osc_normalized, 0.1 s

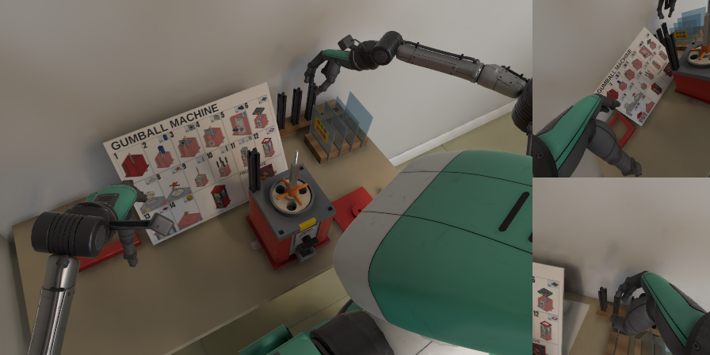R 655 -248 226, 8 50 -86, 99 -15 0, 31, tips 15 24 124, 24 70 125, 7 70 125, -10 40 66, -22 40 59. L 431 300 316, 1 0 -100, -91 42 0, 96, tips 15 16 121, 21 -108 123, 4 -110 123, -13 -111 119, -28 -108 100. Base. Camera 58 255 925, 48 -29 -83, -50 -86 1

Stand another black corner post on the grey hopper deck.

[0.077, -0.101, -0.048, 0.000, 0.000, 0.000, 0.35, 0.000, 0.000, 0.000, 0.000, 0.000, 0.000, 0.000, 0.000, 0.000, 0.000, 0.000, 0.000, 0.000, 0.000, 0.000, 0.000, 0.000, 0.000, 0.000, 0.000, 0.000, -1.00, 0.000, 0.000, 0.000, 0.000, 0.000, 0.000, 0.000, 0.000, 0.000, 0.000, 0.000, 0.000, 0.000, 0.000, 0.000, 0.000, 0.000, 0.000]
